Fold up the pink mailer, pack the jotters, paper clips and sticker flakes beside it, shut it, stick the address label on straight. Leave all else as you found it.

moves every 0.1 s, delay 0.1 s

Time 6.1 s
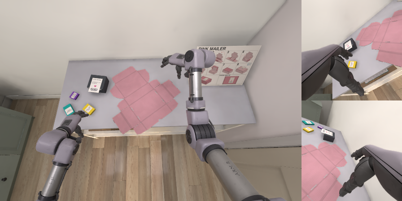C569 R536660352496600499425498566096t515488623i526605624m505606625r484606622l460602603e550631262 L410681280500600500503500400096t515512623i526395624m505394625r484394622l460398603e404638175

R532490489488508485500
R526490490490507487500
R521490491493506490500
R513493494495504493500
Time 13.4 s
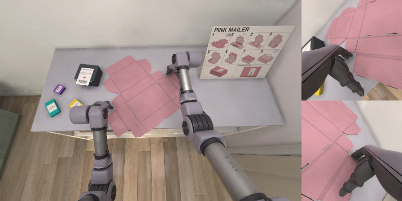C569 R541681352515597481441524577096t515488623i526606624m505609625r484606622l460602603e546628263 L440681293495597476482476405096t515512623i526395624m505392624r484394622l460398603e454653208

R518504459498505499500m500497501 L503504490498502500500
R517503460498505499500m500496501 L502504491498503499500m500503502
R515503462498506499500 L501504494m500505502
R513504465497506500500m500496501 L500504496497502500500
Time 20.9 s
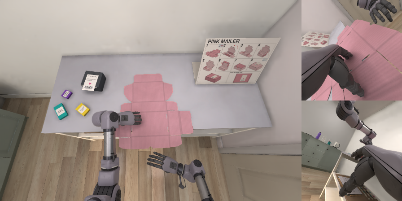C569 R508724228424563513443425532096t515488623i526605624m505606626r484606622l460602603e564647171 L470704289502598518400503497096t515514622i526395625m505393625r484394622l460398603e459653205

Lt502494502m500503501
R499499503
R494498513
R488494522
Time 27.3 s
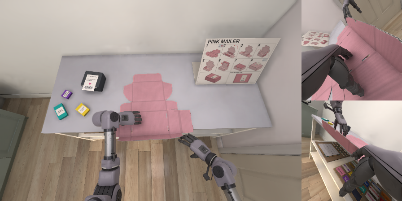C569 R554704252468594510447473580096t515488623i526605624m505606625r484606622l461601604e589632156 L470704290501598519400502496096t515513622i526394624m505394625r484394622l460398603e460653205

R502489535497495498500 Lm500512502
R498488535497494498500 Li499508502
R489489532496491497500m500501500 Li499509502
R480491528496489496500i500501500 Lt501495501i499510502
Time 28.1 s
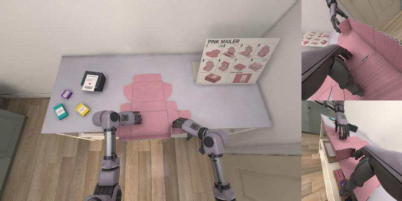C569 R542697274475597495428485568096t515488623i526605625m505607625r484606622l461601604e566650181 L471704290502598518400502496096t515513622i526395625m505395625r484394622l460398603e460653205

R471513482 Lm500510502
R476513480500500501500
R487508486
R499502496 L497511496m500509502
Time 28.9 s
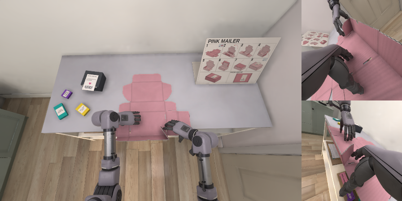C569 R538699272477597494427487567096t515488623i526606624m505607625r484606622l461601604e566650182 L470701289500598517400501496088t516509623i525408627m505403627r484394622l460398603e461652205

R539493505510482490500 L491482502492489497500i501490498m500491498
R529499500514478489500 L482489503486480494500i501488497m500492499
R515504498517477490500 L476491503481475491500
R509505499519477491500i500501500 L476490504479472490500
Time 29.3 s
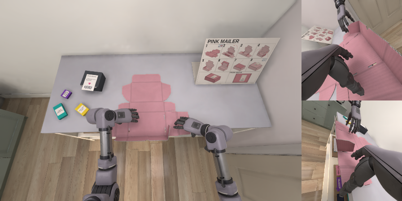C569 R553697274492600506410490542096t515488623i526605625m505607625r484606622l461601604e581648184 L466694289503600504403504477096t515512623i526397625m505395626r484394622l460398603e451653207

R505506500519477491500 L477490505479470490500i500498500
R504505500519477491500 L479489506479470490500
R502504499519478492500 L480488507480471490500
R502504499516481493500 L480487508480471490500
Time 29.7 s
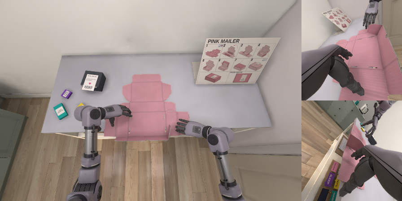C569 R556699275498595531400495508096t515488623i526606624m505607625r484606622l461601604e582647181 L457689291522595479422504438096t515512623i526395625m505394626r484394622l460398603e434652208

R502507499510489496500 L481487508479471489500
R500510500 L482486511479470489500
R500511500 L485488513479471489500
R500511500 L488492514478472487500
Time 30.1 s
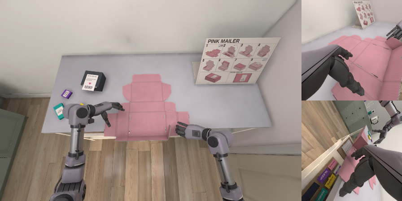C569 R556702275497590543400500494096t515488623i526606624m505607625r484606622l461601604e581647180 L450683294546582467454491412096t515512623i526396625m505394626r484394622l460398603e421649209

R500510500 L492495516478473486500
R500511500 L494497518478474485500
R500508500500500499500 L495499518478474485500
Ri500499501m500499501 L495500519478474485500
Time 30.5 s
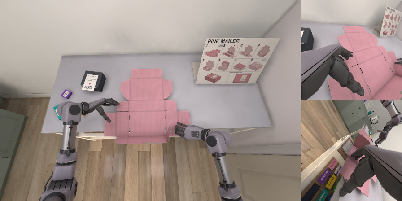C569 R556704276496590543400499494096t515488623i526607624m505607624r484606622l461601604e581647180 L448680301574558467484467407096t515512623i526396625m505394626r484394622l460398603e416647213

R500505500499500498500i500498501 L494500520478474485500
L493500521478474484500
L492500522478474484500
L491501522478475485500
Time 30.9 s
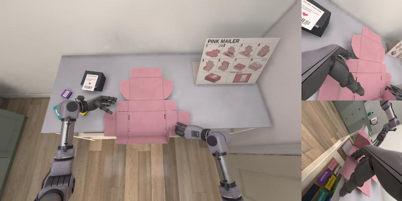C569 R556704276495590543400498493096t515488623i526606624m505607625r484606622l461601604e581647181 L447679310594531484506440420096t515512623i526396625m505394626r484394622l460398603e415646216

Ri500498501 L491502523478475485500
L491504524477476485500
L495511523477481484500
Rm500499501 L499516523477486483500
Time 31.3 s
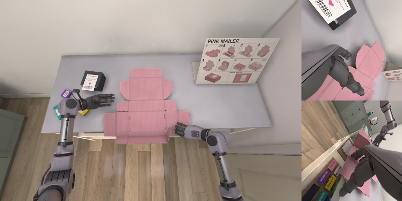C569 R556704276495590543400498493096t515488623i526606624m505606625r484606622l461601604e581647181 L444679321599508511513415448096t515512623i526396625m505394626r484394622l460398603e416645222

L501520521478490484500
L501519518481493486500
L501512510489496492500
hold
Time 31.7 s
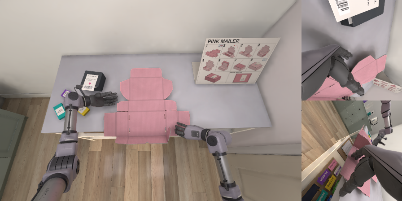C569 R556704276495590543400498493096t515488623i526605624m505606625r484606622l461601604e581647180 L444686329597492524498403476096t515512623i526396625m505394626r484394622l460398603e419642234

hold
L499500500
hold
hold
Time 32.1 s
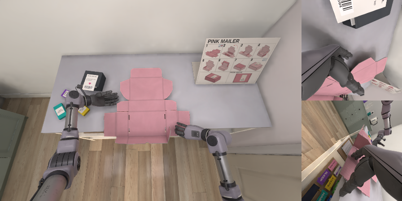C569 R556704276495590543400498493096t515488623i526605624m505606625r484606622l461601604e581647181 L444687330596492525498403477096t515512623i526396625m505394626r484394622l460398603e419642234

hold
Rm500499502
hold
hold
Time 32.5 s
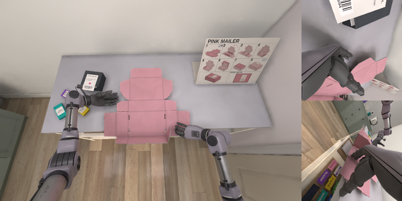C569 R556704276495590543400498493096t515488623i526605624m505606626r484606622l461601604e582647181 L444687330596492525498403477096t515512623i526396625m505394626r484394622l460398603e419642234

hold
hold
Rm500500501
Rm500499500
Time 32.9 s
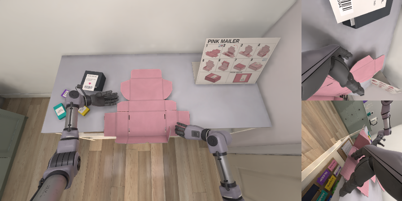C569 R556704276495590543400497493096t515488623i526605624m505606626r484606622l461601604e582647181 L444687330596492525498403477096t515512623i526396625m505394626r484394622l460398603e419642234

Rm500500499
hold
hold
Rm500500501
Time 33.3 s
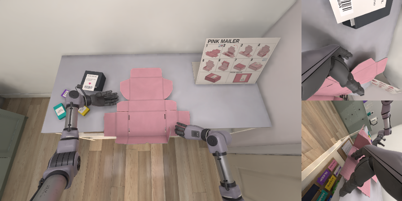C569 R556704276495590543400498493096t515488623i526605624m505606625r484606622l461601604e581647181 L444687330596492525498403477096t515512623i526396625m505394626r484394622l460398603e419642234

hold
hold
L515502499502504496500
Ri500499500m500500501 L531503498504508492500
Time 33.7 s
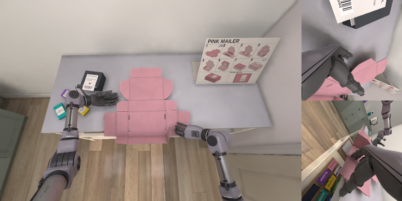C569 R556704276495590543400498493096t515488623i526605624m505606625r484606622l461601604e581647181 L444687330596492525498403477096t515512623i526396625m505394626r484394622l460398603e419642234

L543502497505511492500
L545500496506513495500
Rm500500501 L543499495506513497500
Ri500501500 L536498496506511499500
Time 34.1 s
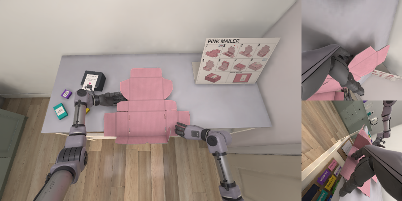C569 R556704276495590543400498493096t515488623i526604625m505606625r484606622l461601604e581647181 L459687328598481510485405472096t515512623i526396625m505394626r484394622l460398603e427642240

R501499499 L521499497
R501493499 L507500499501502500500
R500487500 L501500499
R498485503499501499500
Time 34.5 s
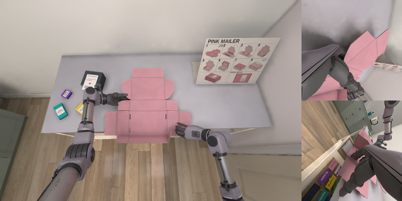C569 R556702275497591542400499494096t515488623i526605625m505607626r484606622l461601604e582647180 L469686326598480499480407468096t515512623i526396625m505394626r484394622l460398603e432641242

R493486517495501499500m500500499 Li500498499
R485488533490502499500i500501500
R475490544487502499500
R468491541487502499500
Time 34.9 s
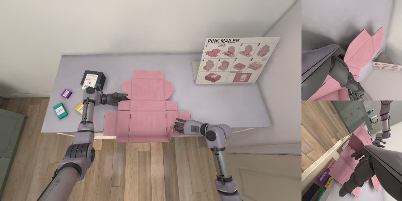C569 R552697284499594534400500496096t515488623i526605625m505606625r484606622l461601604e571652196 L469686326598480499481407468096t515512623i526398625m505394626r484394622l460398603e432641242

R457494526488502500500 Li500495499
R450499511490501501500 Li501495498
R452507496494500504500 Li500497499
R463514489497500506500
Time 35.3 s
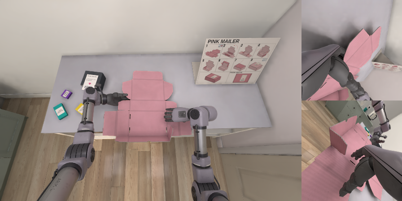C569 R534696293498598518400498497096t515488623i526605624m505607625r484606622l461601604e548653209 L469686326598480499481407468096t515512623i526394624m505394626r484394622l460398603e432641242

R480519489499500504500
R494520496
R500520500501500499500 Li500501501
R501520500
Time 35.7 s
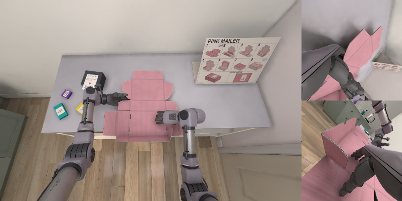C569 R526703290493598517400494497096t515488623i526606624m505607625r484606622l461601604e544652207 L469686326598480499480407468096t515512623i526393624m505394626r484394622l460398603e432641242

R501518499m500499501 Li500502501
R502518499
Li500503501
R502517498499499501500t500502501 Li500504501
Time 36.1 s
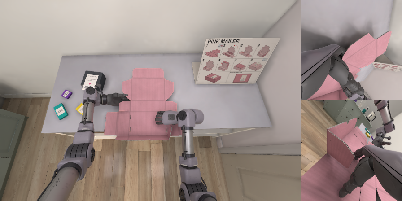C569 R526704290496598518400496498096t515486622i526606624m505606625r484606622l461601604e543652206 L469687326598479499480407468096t515512623i526392624m505393625r484394622l460398603e432641242

hold
Rt501503501m500500501 Li500503501
Ri500499500 Li500503502
Rt501504501
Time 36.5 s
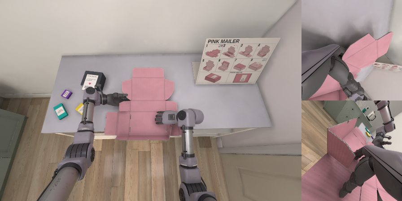C569 R526704290496598518400496498096t515486622i526606624m505606625r484606622l461601604e543652207 L469687326598479499480407468096t515512623i526394624m505393625r484393622l460398603e432641242

hold
hold
Rt501505502i500498501m500500502 Li500501500
hold
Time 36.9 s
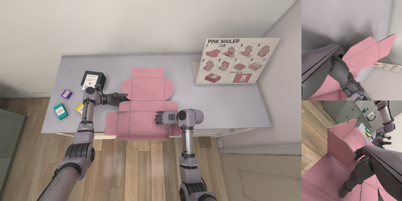C569 R526704290495598518400495498096t515486622i526606624m505606625r484606622l461601604e543652206 L469687326598479499480407468096t515512623i526396625m505394626r484393622l460398603e432641242

Rt502505502
Ri500498500 Li500498499
Rt502505501i500497500m500500501
Rt502503501i500497501 Li500497499
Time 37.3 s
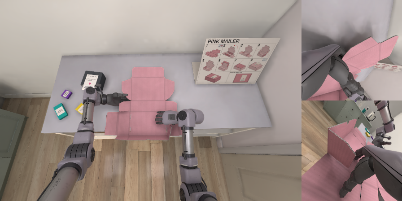C569 R526704290495598518400495498096t515487622i526605624m505606626r484606622l461601604e543652206 L469687326598480499480407468096t515512623i526398625m505394626r484393622l460398603e432641242

Rt501501500i500495501 L502497494508503502500i500496499
Rt501498500i499494502 L503494487518507504500
Rt501498499i499493502 L503493480526509506500i500498499
Ri499491503 L503492477529510507500
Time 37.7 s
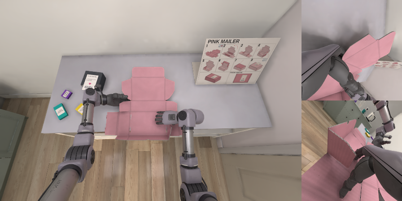C569 R526704290494598518400494498096t515485621i526604624m505605626r484606622l461601604e544652206 L470685323598484490481413454096t515512623i526392624m505393625r484393622l460398603e432644237

Ri499491502 L502492475529510508500i500502501
Ri499490502m500503500 L501493475529510509500m500501500
Ri499490502 L501497475530509510500i500504501
Ri499489503m500505500 L501502476531508510500i500505501
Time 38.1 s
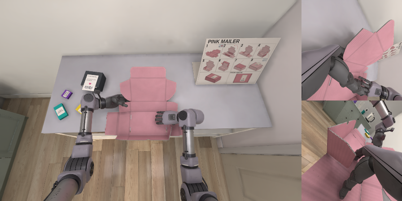C569 R526704290493598518400493498096t515484620i526603625m505604626r484606622l461601604e544652207 L470683313597504474482437424096t515512623i526392623m505394625r484393622l460398603e431649225

R504515497i499488503m500505499 L500505477531506510500
Rm500501499 L499506479530506510500i500503501
Rt500500501m500499500 L500509480530504511500i500504502
Rm500498500 L500512483530501511500i499506502
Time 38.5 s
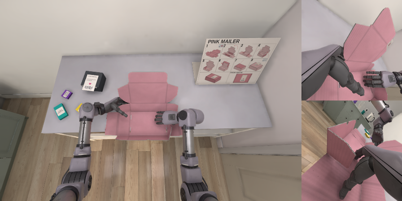C569 R526704290493598517400493498096t515484620i526602625m505608625r484606622l461601604e544652207 L469685306592527473482468407096t515512623i526394624m505394625r484393622l460398603e430651215

L500514484530499511500i499507502
L500515486530499511500i499507502
L500516487530497511500i499507502
L500518488530494509500i499506502
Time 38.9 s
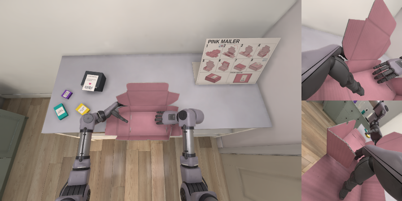C569 R526704290493598517400494498096t515484620i526602625m505606625r484606622l461601604e544652207 L468690301585552493484513402096t515512623i525401626m505394625r484393622l460398603e430652200

L500520489525494507500i500503501
L500523490518495505500i500500499
L500523491509497502500i500499499
L500523491i500498499
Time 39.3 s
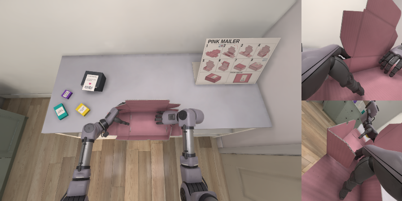C569 R526704290493598517400494498096t514484620i526602625m505606625r484606622l461601604e544652207 L468698299580557517489542410096t518511623i525404627m505394625r484393622l460398603e430652195

L501521491t494503499i500501501
L502517491501500501500t492505498
Ri499490502 Lt488508498
Rt502501501 Lt485511497i500504501
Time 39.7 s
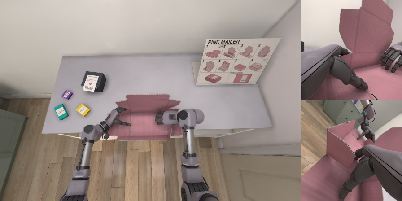C569 R526704290493598517400493497096t514483620i525601626m505606625r484606622l461601604e545653207 L467701299580557516488542410093t529505625i525400626m505394625r484393622l460398603e429652195

Lt482513496i500503500
Lt480514495i500502500
R504506495 Lt479515494
R504493495 Lt477516493i500503501
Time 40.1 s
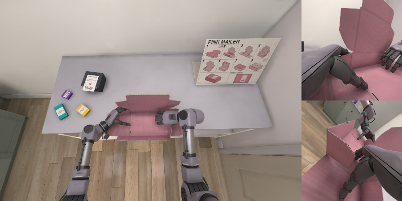C569 R526704290493598517400493497096t514482620i525601626m505606625r484606622l461601604e545653207 L467700299581557516488541410093t529505625i525401626m505394625r484393622l460398603e429652195

R507479495499500499500 Lt475517492i500504501
R511467494498501501500t501502501i500499500 Lt474517492
R516461492495502504500t500504502i501510498 Lt475518491
R521459489492502506500i501513497 Lt475519491i500504501
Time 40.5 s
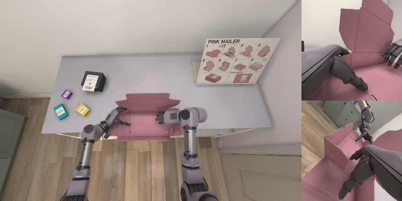C569 R528694289493599515400493498096t516484621i525593627m505606625r484606622l461601604e547653206 L467700299581557516489541409094t527508624i525403626m505394625r484393622l460398603e429652195

R531468489489506506500t499503502 Lt475520490
R539484489487512506500
R547497488484518505500 Lt475520489i500502501
R551504488482522505500i500501500 Lt475521489
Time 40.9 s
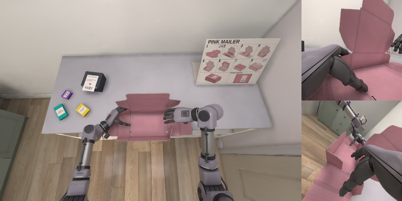C569 R541683285485599501402485512096t515488623i526605625m505606625r484606622l461601604e575652204 L467700299581556516490541409095t527509624i525404627m505394625r484393622l460398603e430652195

R550507490481523505500 Li500499500
R548508491481523505500 Lt475520488i500499499
R538510497481524505500 Lt476521488i500498499
R525513506481524507500 Li500498499
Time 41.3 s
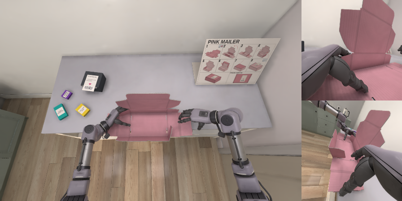C569 R561685281476595481413487547096t515488623i526605625m505606625r484606622l461601604e602642200 L468700299581556516490541409096t527511624i525402626m505394625r484393622l460398603e430652195

R511514513482523508500 Lt475520488i500498499
R507514517482522508500 Lt475520488
R502514523483522508500 Li500501500
R496514530484521507500 Lt475519488i500502501
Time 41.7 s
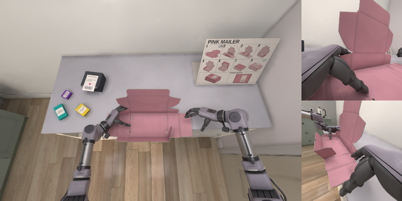C569 R565690288456584468435495576096t515488623i526605625m505606625r484606622l461601604e601642207 L468700299581556516490540409096t527513623i525399625m505394625r484393622l460398603e430652195

R491512533486517506500 Li500503501
R489510533490513505500 Lt475518489i500504501
R484507521495507502500 Li499505501
R477506507498503500500
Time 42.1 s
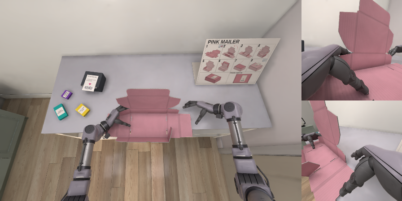C569 R561694302441573465454505588096t515488623i526605625m505606625r484606622l461601604e592646218 L468700299581556516491540409096t526514622i525401626m505394625r484393622l460398603e430652195

R473506497 Li500505502
R473506494
R481504495500500500500 Li499506501
R491502496 Lt476516490i499506501
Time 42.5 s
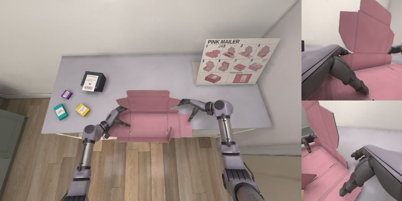C569 R550696303441573465455505589096t515488623i526605625m505606625r484606622l461601604e583649218 L468700299581556517491540409096t526514622i525401626m505394625r484393622l460398603e430652195

Li500503500
Lt476515491i500503501
hold
Lt476514492i500503501
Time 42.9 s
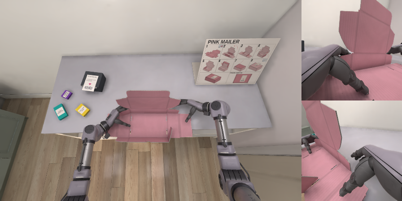C569 R549696303441573465455505589096t515488623i526605625m505606625r484606622l461601604e582649218 L468700299581556516491540409096t526514623i525403627m505394625r484393622l460398603e430652195

R501501496 Li500501500
R501502495 Lt476513492i500500499
Lt476513492i500499499
hold
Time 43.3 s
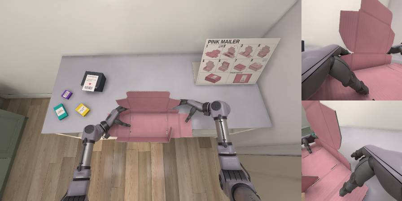C569 R549696302441573465455505589096t515488623i526605625m505606625r484606622l461601604e583649217 L468700299581556516490540409096t527513623i525403626m505394625r484393622l460398603e430652195

R500501497 Lt475513492
Li500502501
R501501493501499500500 Lt476511493i499506502m500502500r500503500l500502501
R504501480504494500500
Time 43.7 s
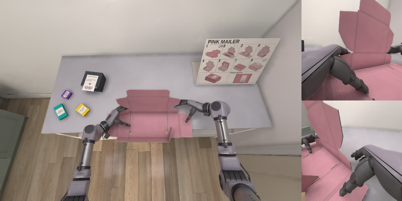C569 R549696302441573466454505589096t515488623i526605625m505606625r484606622l461601604e583649217 L468700299581556516490540409096t527512623i525401626m505394625r484394622l460398603e430652195

R506501468507489499500 Li499507502m500502500
R503502466511483500500 Lt476510494
R497502473513479501500 Lt476509494
R489502483514478502500 Lt476509495i500502500
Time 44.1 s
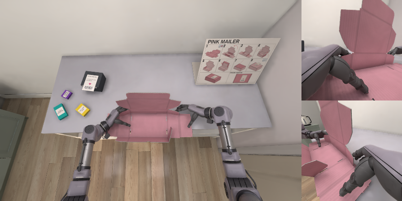C569 R551697291448578465439495579096t515488623i526606624m505606625r484606622l461601604e587649210 L468700299581556516490540409096t527512623i525405627m505396625r484397622l461400604e430652195

R482502487514478502500 Lt476508495i500500499
R476502487513480501500 Li500498499
R473500484511482501500 Lt476508495i500498500
R470498479508487501500
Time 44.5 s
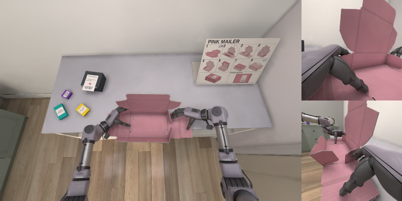C569 R543697286457584467419480555096t515488623i526605625m505606625r484606622l461601604e579651211 L468700298581557515490540409096t527511623i525404627m505396625r484397622l461400604e430652195

R469496475506492500500
R468496475505494500500 Li500502500
R467497482504495500500
R469500501502497500500 Li500501500
